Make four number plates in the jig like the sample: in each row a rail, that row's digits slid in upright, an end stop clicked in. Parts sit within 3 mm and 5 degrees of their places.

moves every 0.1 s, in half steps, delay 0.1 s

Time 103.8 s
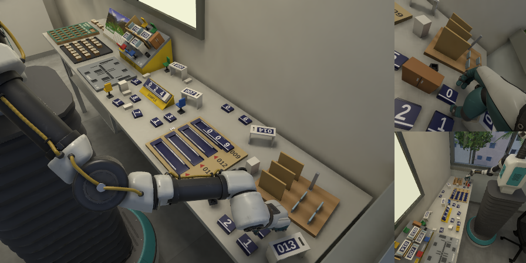C543 R546676340500600500584500554046t515516624i524577625m506577625r490540566l479539559e452599326

hold
R497494503
hold
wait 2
R500508500500496500500
R502520501500494500500
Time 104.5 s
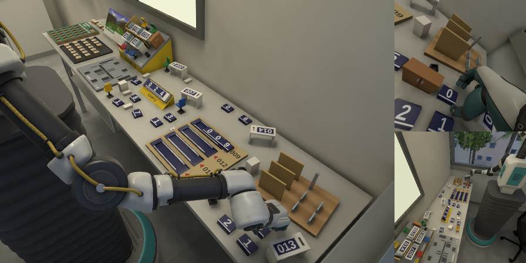C543 R546676341500600500584500555046t515516624i524577625m506577625r490540566l479539559e451599325

R502526505
R500526504501498498500
R497520501
R496510500
R495502502
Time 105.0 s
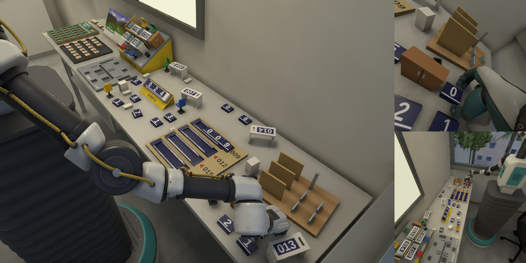C543 R547684341500600500582499557046t515516624i524577625m506577625r490540566l479539559e458597334

hold
Rt500501500
hold
Rt500506500i500494500m500494500
Rt500512500i500488500m500488500
hold
Rt500509500m500495500
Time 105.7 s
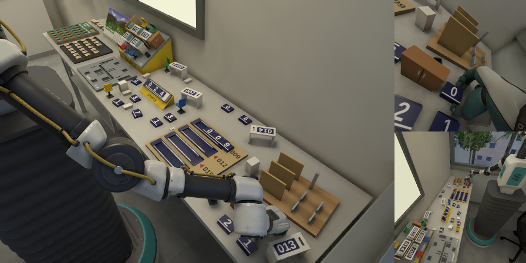C543 R547684341500600500582499557036t515520624i524571626m506571625r490540566l479539559e459597335

Rt501504499i499498499m500498499
Rt501507498i499498499m500497498r500501498l500500499
R494496500t501511498i499494499m500494498r500500497l500500498
R496476500t501513498i499493499m499493499r500500497l501500497
R496450500t501513498r500500497
R496420500t501514497i499493498m499492498l501501498
